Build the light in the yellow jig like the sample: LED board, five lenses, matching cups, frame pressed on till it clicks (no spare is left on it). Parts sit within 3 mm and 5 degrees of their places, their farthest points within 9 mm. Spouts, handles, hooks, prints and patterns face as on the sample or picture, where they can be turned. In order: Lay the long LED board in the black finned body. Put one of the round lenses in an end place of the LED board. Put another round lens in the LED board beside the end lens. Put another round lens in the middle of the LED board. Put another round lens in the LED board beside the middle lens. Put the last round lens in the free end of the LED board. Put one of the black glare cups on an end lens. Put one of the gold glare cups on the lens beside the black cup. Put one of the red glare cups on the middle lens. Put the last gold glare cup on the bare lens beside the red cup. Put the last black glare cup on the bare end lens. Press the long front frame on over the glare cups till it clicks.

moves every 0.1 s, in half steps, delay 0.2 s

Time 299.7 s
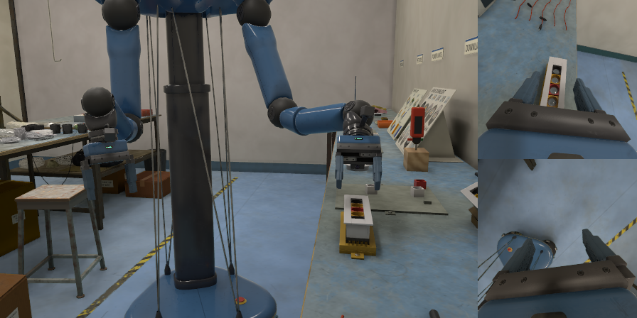C511 R419568492514597481421499438094e407536579 L561552464479557420403500525068e532527579

L514464559
L510476541
L504486524
L503492512
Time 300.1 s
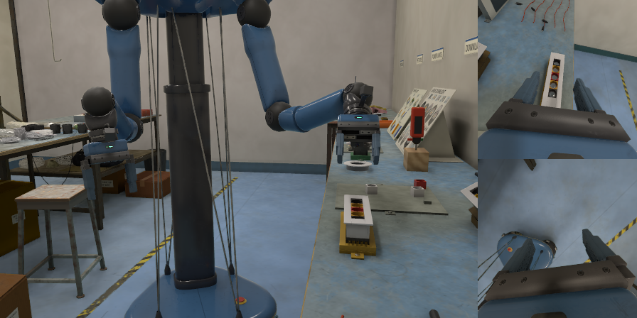C511 R419568492514597481421499438094e407536579 L564544477479557420403500525068e531530586

L503496506
hold
hold
hold
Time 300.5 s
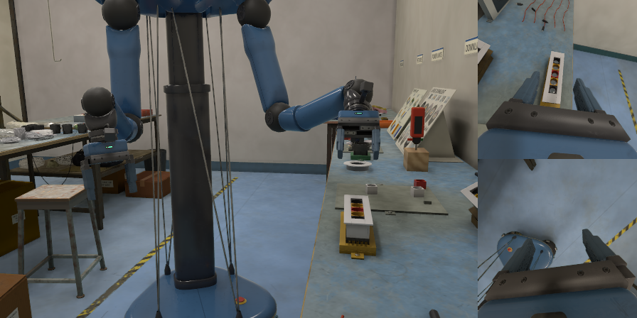C511 R419568492514597481421499438094e407536579 L565543478479557420403500525068e531530587

hold
hold
hold
hold
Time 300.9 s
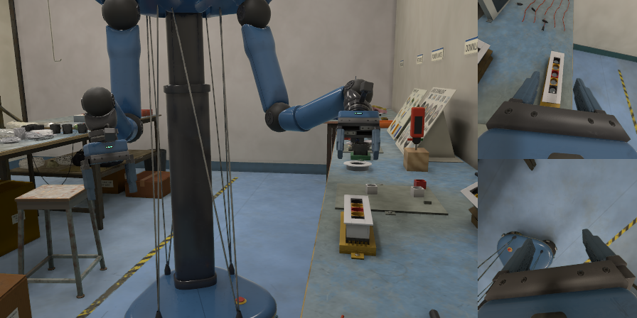C511 R419568492514597481421499438094e407536579 L565543478479557420403500525068e531530587

hold
hold
hold
hold
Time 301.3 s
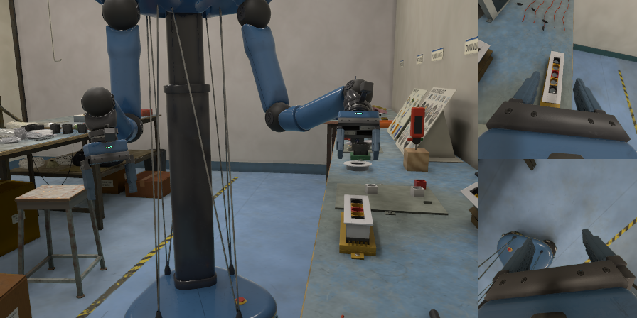C511 R419568492514597481421499438094e407536579 L565543478479557420403500525068e531530587

done
